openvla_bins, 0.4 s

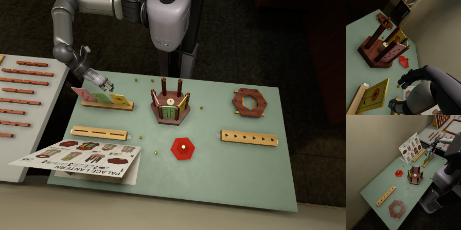R -306 -132 729, 5 38 92, 87 44 -23, 32, tips 12 17 104, 20 61 105, 6 62 105, -8 34 55. Base. Camera 865, 1 -36 -93

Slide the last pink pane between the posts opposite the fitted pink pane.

92 124 135 127 148 181 102 128 128 128 128 128 128 128 128 128 128 128 128 128 128 128
